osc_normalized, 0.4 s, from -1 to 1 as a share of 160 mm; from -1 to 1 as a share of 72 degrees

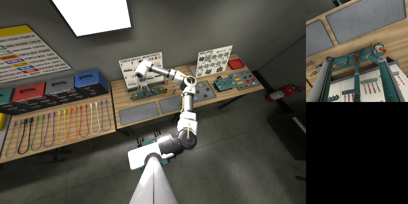R 561 -91 174, 0 0 -100, 79 61 0, 9, tips 0 -11 199, 9 5 199, -10 6 199. Base. Camera 50 -24 1073, 38 -12 -92, -30 -95 0

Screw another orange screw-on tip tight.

[0.004, 0.005, -0.001, 0.001, 0.002, -0.587, 1.00, 0.000, -0.021, 0.006, 0.021, 0.022, 0.016, -0.031, 0.011, 0.016, 0.000, 0.000, 0.000]
